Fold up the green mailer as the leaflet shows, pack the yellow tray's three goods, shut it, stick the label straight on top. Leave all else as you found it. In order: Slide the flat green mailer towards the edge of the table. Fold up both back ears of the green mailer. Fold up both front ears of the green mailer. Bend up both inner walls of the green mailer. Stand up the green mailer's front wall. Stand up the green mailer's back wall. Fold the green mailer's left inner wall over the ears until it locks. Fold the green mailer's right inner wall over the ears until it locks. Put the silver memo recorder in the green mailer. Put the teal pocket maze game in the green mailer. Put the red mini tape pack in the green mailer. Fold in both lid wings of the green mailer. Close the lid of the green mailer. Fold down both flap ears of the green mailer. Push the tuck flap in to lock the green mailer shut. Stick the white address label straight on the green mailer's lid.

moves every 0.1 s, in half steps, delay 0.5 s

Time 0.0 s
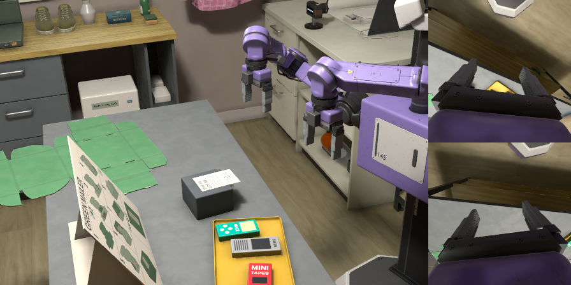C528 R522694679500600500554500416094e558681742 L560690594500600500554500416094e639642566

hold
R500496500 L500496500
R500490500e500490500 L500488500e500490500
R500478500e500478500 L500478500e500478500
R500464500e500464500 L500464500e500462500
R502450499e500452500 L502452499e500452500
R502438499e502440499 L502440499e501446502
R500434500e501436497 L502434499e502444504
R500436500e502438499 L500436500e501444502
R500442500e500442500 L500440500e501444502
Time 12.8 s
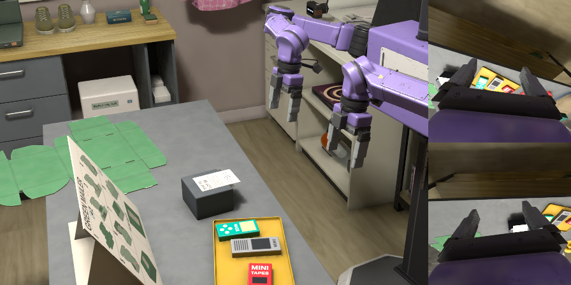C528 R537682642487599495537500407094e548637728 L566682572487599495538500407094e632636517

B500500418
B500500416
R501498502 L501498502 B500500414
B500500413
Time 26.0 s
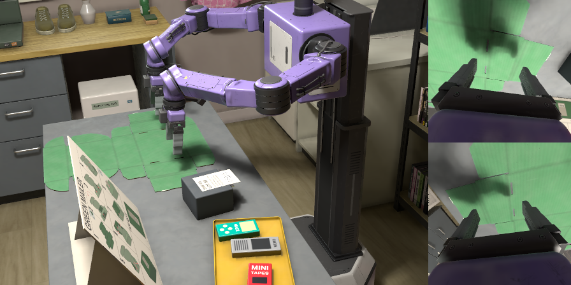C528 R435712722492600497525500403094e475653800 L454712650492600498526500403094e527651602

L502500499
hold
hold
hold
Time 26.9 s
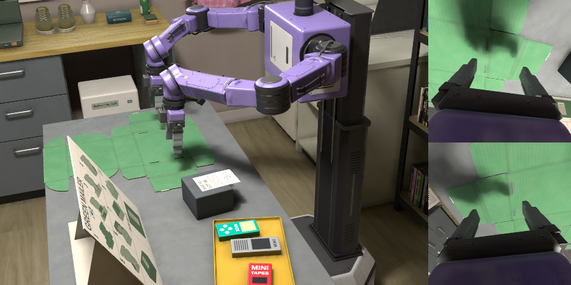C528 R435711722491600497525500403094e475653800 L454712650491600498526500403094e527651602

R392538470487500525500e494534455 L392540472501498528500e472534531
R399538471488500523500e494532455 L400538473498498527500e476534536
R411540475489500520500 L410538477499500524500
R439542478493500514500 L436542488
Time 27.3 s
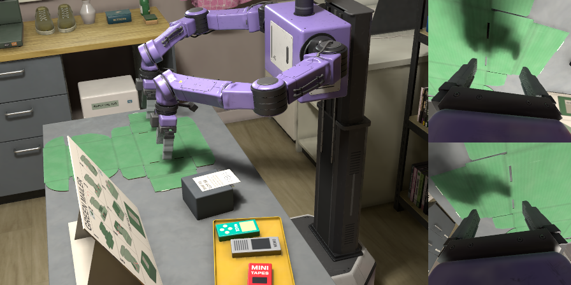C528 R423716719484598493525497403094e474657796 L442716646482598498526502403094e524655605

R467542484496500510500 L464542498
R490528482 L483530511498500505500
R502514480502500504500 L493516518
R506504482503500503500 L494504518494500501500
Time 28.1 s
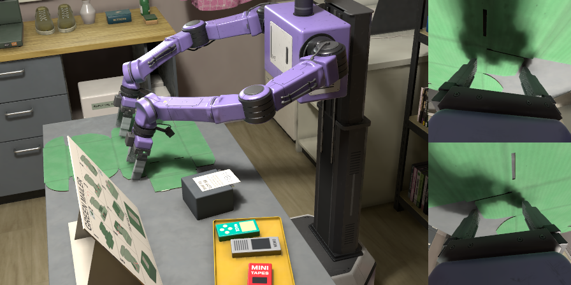C528 R403727712469594486526494404094e472664784 L421727643466594497526506404094e517662614

R509440475494500501500e497484499 L493440525505500502500e496484502
R512430462476500495500e500488515 L490430539525500507500
R515430448466498491500 L487428551534502509500
R519440433460498489500 L483440568539502510500
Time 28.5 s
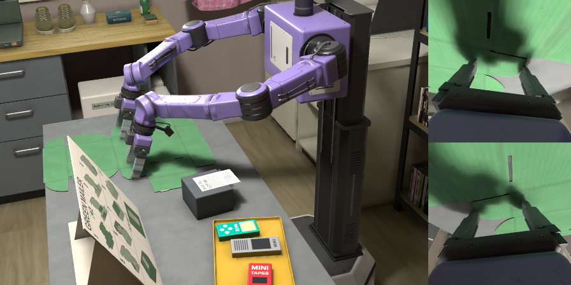C528 R403727711467594492526500403094e472663782 L421727643467594490526499403094e516661616

R521456426460498489500 L482456575539502510500
R516476437470500491500 L485478561531500506500
L489498541521500504500
hold
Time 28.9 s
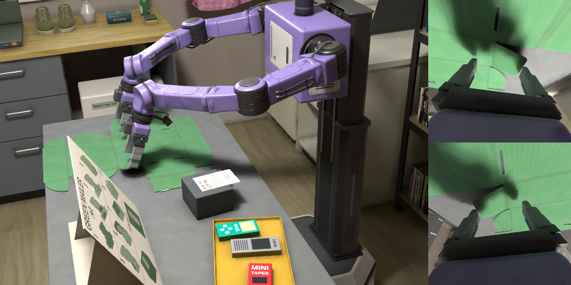C528 R404718708467594491525500403094e471660780 L420718646467594491526500404094e514658618

hold
hold
hold
R497508508501500497500 L501506493500500496500
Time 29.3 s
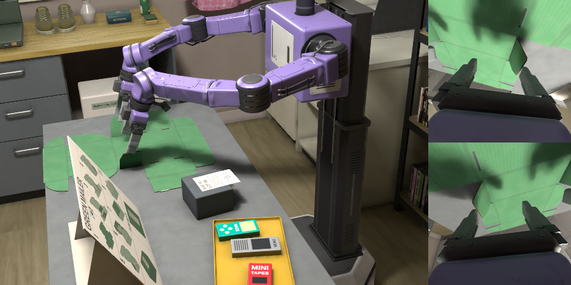C528 R406708699470592475526483405094e471658780 L418708655462592506525517405094e514656617

R491500525508500499500e499496507 L506500473491500495500
R484520555516500502500e502504521 L512520447486500493500
R479544574519500503500e504514529 L518542425482498494500e517514480
R483574577e507528532 L522574423485498495500e522528475
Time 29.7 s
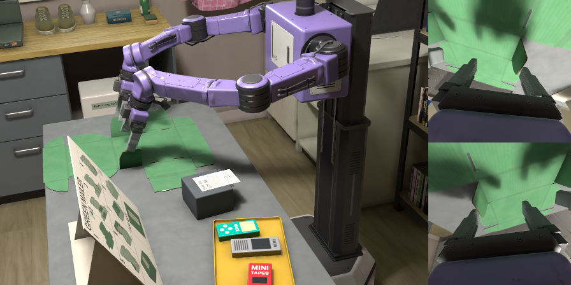C528 R406708698470592475526482405094e471658780 L418708656461592507525518405094e514656617

R486592560e508536525 L518592440e519542483
R494576527500500500500 L508576473500500500500e511532491
R499540494493500499500 L499540507507500501500e503520501
R508486468486500497500 L493486534515500505500e498498501
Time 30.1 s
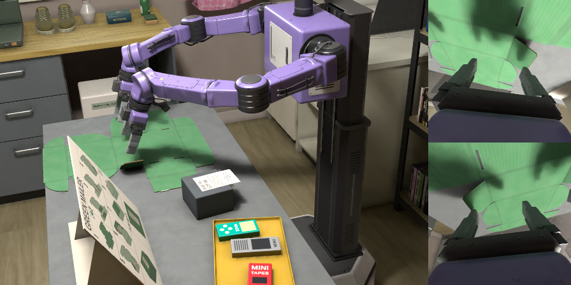C528 R404711704470593481526489404094e471658782 L419711649464593501525511404094e516656615

R514444451481500495500 L489444550518500506500e495488504
R520430435481500495500 L485430567519500505500
R521434426485500495500 L480436576517500504500
R517458438490500498500 L483458562
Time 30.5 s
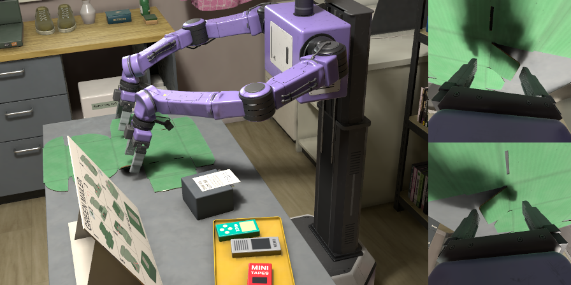C528 R403723711470594483526491404094e472663785 L421723643465594499526508404094e518661613

hold
R503492486
hold
L501498502
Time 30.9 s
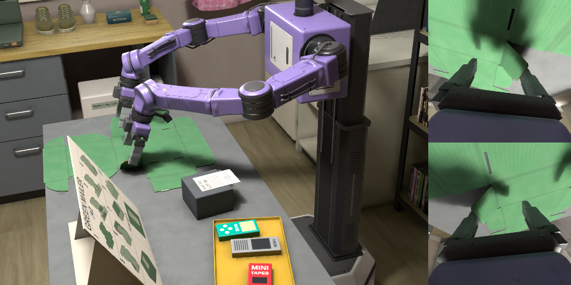C528 R405714702472592474526481405094e472661783 L419714652463592508526518405094e516659615

hold
hold
R502510490496500500460 L498512510503500503460
R507522480492500497460 L496524521508500503460
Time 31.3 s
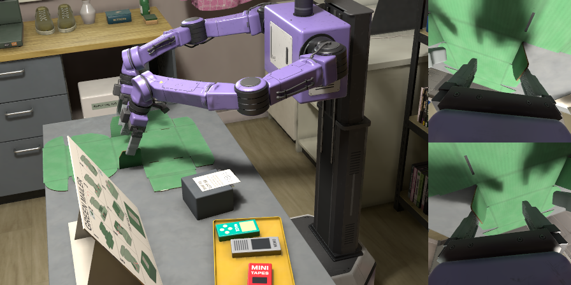C528 R406711697472592472526479406094e471659780 L417711657462592510526521406094e514658617

R511538465490500496460 L491540536510500504461
R512548456488500497485e505532476 L488548544512500502500e492532523
R511550460490500498500e506534478 L489548540510500502500e492534523
R507546471491500499500 L493546529510500502500
R505542481493500499500 L495542519
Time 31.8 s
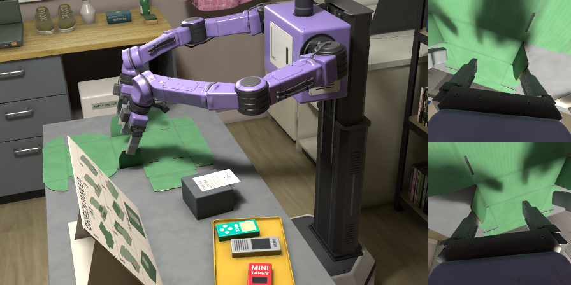C528 R406711697472592472526479406086e471659780 L417711657462592510526521406079e514658617

R503538486493500499500 L497536512507500501500
R502526490 L498526510
R501512497 L500510504
R499484507504500500500 L502482495496500500500
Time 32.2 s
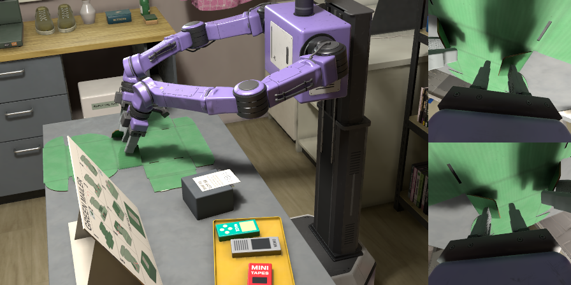C528 R408718691474591466525473407041e472663777 L416718663460591515525527407040e513662620

R495460519512500502500 L506458482490500498500
R488438544519502505500e494464516 L512438456481500495500e503462481
R484432565525500507500e493460525 L518434436475500493500e508458477
R487448556 L517450443e507472480
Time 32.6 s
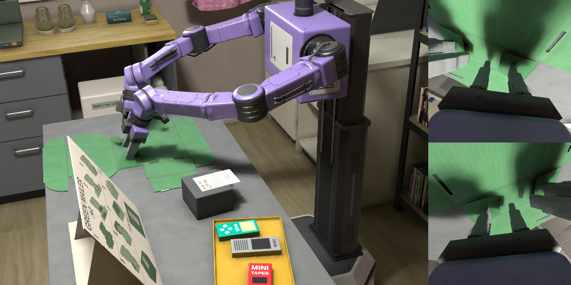C528 R409724688474589463525469408041e472667776 L415724666460590519525530408041e513665621

R491470534
R495490515504500500500 L502490484
hold
L499498498
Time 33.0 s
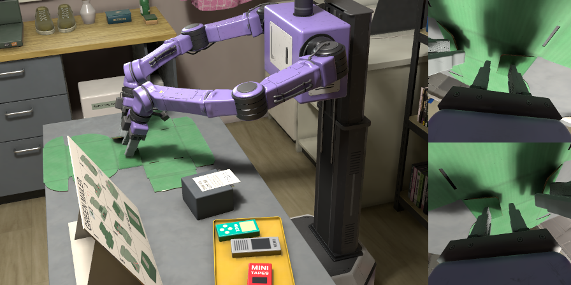C528 R408719691474591467525474407041e472664777 L415719663460591515525526407040e513662620

hold
R511502506502500499540 L513502501499500498540
R546510526505500496540 L554510499498500494540
R584518549508500492540e510502574 L597518498496502491539e544498440
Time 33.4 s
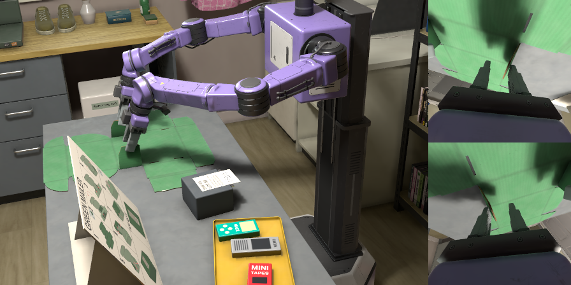C528 R406713698471592475526482405041e471660780 L417713656463592507526518405040e514658617

R612524565509500492514e516504595 L629524497495502489500e561496424
R626526572511498489500e523504599 L645526499496502486500e566500426
R629528573511498489500e526500593 L650528499496502484500e565500433
R627528574511498489500e529498588 L650530499497502484500e569496438
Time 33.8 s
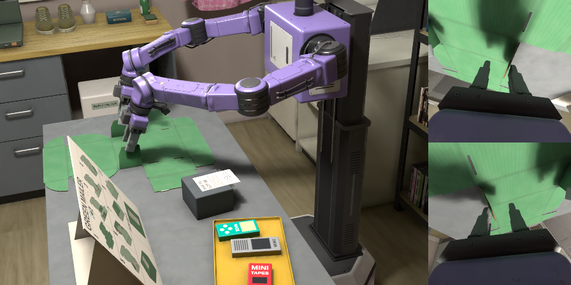C528 R407713699472593476526483405068e471660781 L418713656463593507526517405070e515658616

R628530576511498489500e533496584 L649530498497502484500e567496443
R628528576511498489500e535496578 L649528498497502484500e566496450
R627530574512498486500e537496571 L647528498495502483500e562500456
R617532566511498489500e534500559 L633532500496500484500
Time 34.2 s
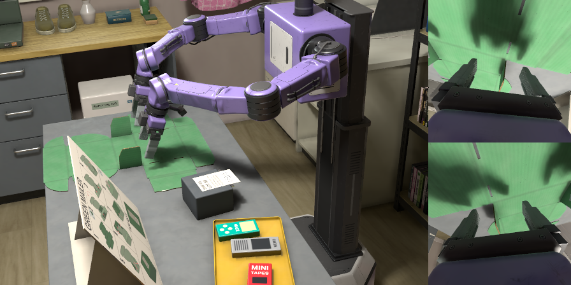C528 R421716707475595479525486404094e473660793 L434716656467594505526514404094e522658607

R583540541e522506536 L593540504
R546542515e508512509 L550542509
R521534493503500497500e496512491 L516534517498500496500
R508518483504500498500e490508481 L500520520497500497500
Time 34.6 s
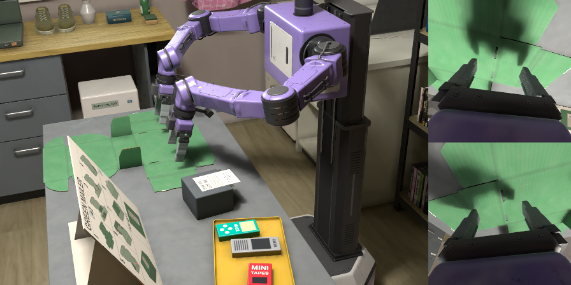C528 R441720719480597484526490404094e478660807 L458720655475597504525511404094e533657597

R506504484506500499500e487506475 L496504517495500498500
R503498488509500501500e485498476 L497498514492502497500
R502490490519500503500e477488460 L496488510482500494500
R503474488522500506500e473482453 L497474512480500493500
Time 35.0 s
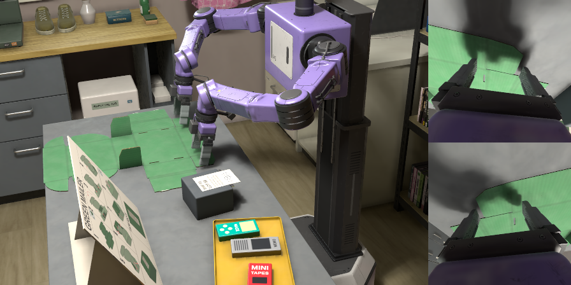C528 R456726727484598488526493404094e482660814 L474726656480598502526507404094e540659593

R506454482508500503500 L495456519492500497500
R508440473488500498500 L494440527510500504500
R512432458473500492500 L489430541527500508500
R516432445463500490500 L487432556537500510500
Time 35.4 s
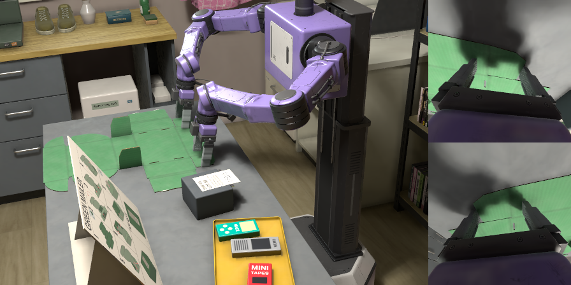C528 R457728725484598492526497403094e481661811 L475728658482598498526503404094e537659595

R520442430460500489500 L482442571541500511500e510504493
R521460426460500489500 L483460572539502510500
R517482443 L486482558531500506500
hold
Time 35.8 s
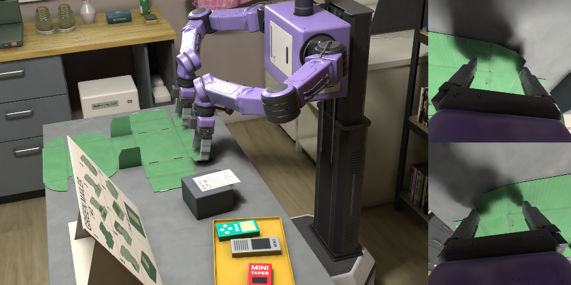C528 R457722724482598500526505403094e478658806 L474723659485598490526495404094e532655598

R503494486
hold
hold
hold
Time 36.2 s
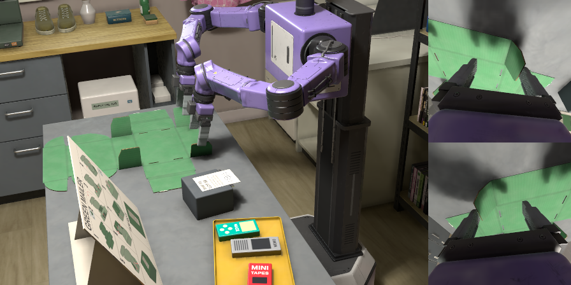C528 R460712714487597481525485404094e478656808 L472712669479597510525515404094e534654597

hold
hold
hold
R494514527510502502500e503504503 L501500471500504500500
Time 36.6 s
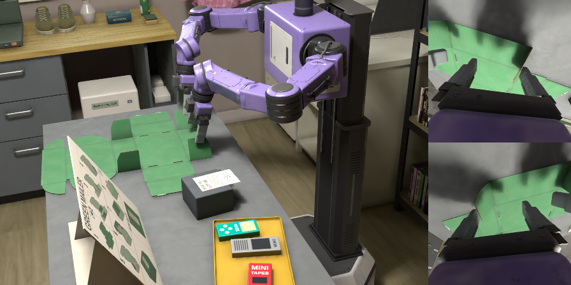C528 R460711712488596476525480405094e478656808 L471711671478596515525521406094e534654596

R486532549519506505500e505508507 L500502450500508500500
R484566559524506505500 L500502448
R486588549519504505500
R495574515510502502500
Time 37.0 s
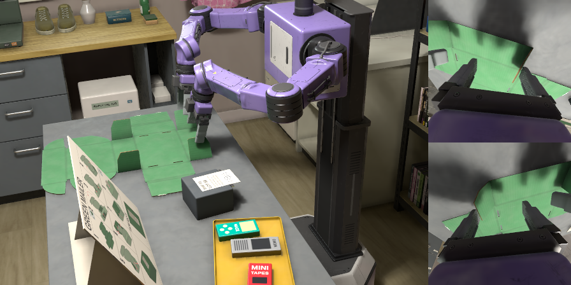C528 R460711712488596476525480405094e478656808 L471711671478596515525521406094e534655596

R504538483498500501500
R510484457488500498500e491506480
R513442443481500497500e491492484
R517426428481500495500e485488469
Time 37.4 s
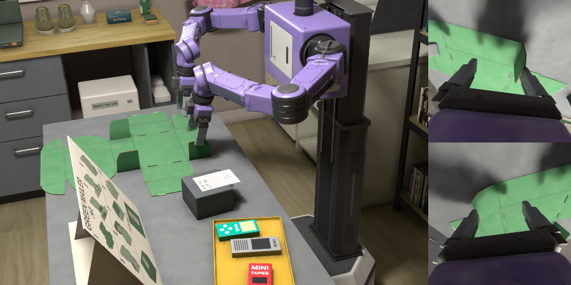C528 R459715717486598484523487404094e479657809 L471711666478596516523521405094e538655594

R518432420483500496500
R515456437
hold
R505492485497500499500
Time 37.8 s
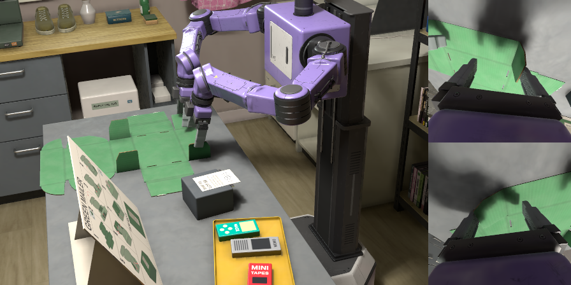C528 R459722716486598485523488403094e478660807 L471711664478596516522521405094e539655593

hold
hold
hold
hold
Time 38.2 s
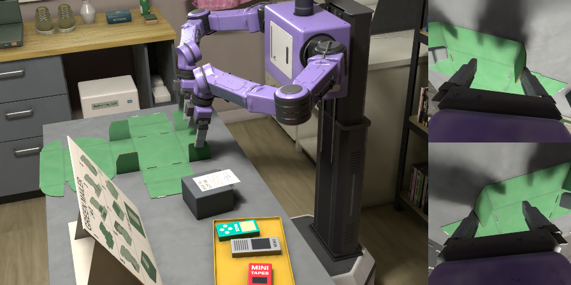C528 R461713706488597477522480405094e476658802 L471711664478596516522521405094e539655593

R503510486496500500460 L499512503503500501460
R507522471493500499460 L498526510507500501460
R510538457490500498461 L495542524510500502460
R511548450488500498500e496538471 L491550536512500502479
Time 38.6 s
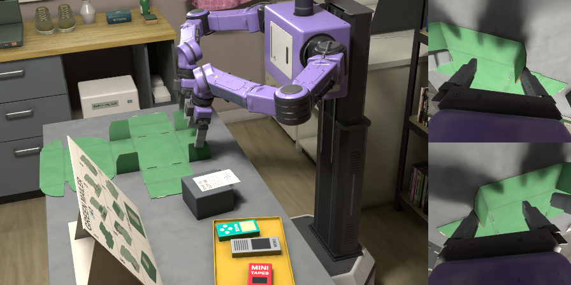C528 R462712704488596476522479405094e475657801 L471711664478596516522521405094e539655593

R511550459488500498500e500540480 L491550536510500502500
R507544471490500498500e503536486 L493546529510500502500
R505540481492500497500e504530494 L496540521508500503500
R505536485493500499500 L497536514507500501500
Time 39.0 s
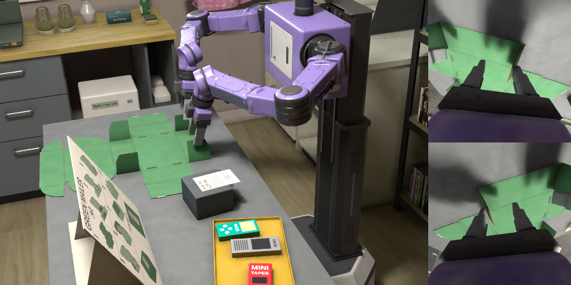C528 R462714702488596474522477405042e475658800 L471713665478596518522523405052e539655593

R502526490 L499526509
R501510497 L500512504
R499484507504500500500 L502482495496500500500e500498500
R495460519512500502500 L506458482490500498500
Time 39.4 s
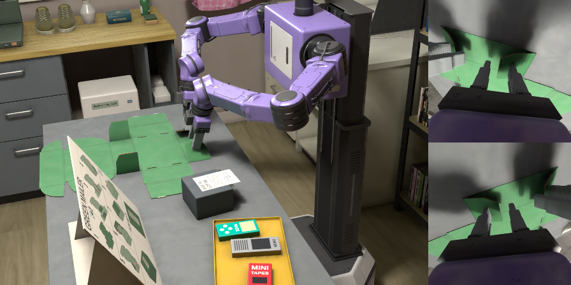C528 R464722695490594468522471407040e475665796 L469722671477594524522529407040e537661595

R489438546519500503500 L509438455481500497500
R486432565524500505500e498448520 L516432435476500495500
R487450557519500505500 L515450444481500495500
R493472535 L509472464
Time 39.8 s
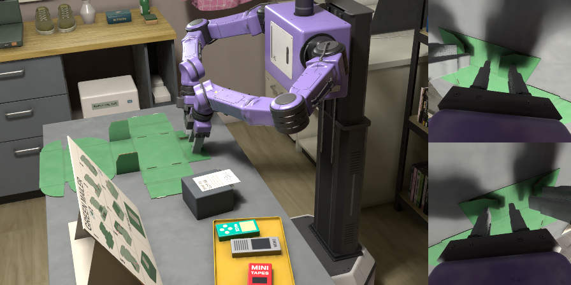C528 R464724694490594467522469407040e475666796 L469724671476594525522530407040e537662595

hold
L499498494
hold
hold
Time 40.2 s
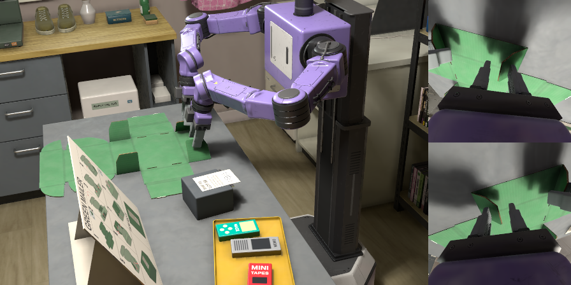C528 R462716701488596476522479405040e475660797 L471716665478596516522521405040e538658594

hold
hold
L501498502
hold
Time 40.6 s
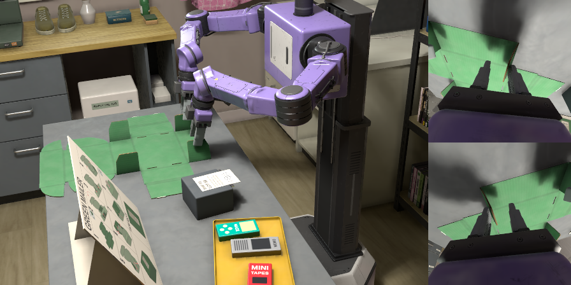C528 R462713704487597479522482404040e475658799 L471714662479597513522518404040e540655593

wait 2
R492500512510498502460 L501500487490498498460
R485500526519498505500 L502502473481498495500
R481502536527498506500 L503502462473498494500
R480504539528498505500 L504504457471498493500
R483508527521500504500 L500510465
R486510513512498503500 L499514477488496497500
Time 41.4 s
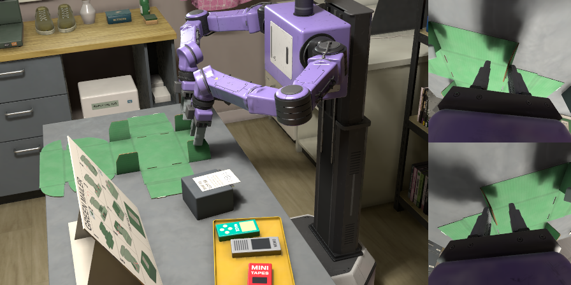C528 R462713704487597479522483404039e475658799 L472713662479597513522517404040e540655593

L498516486
L495518493
hold
hold
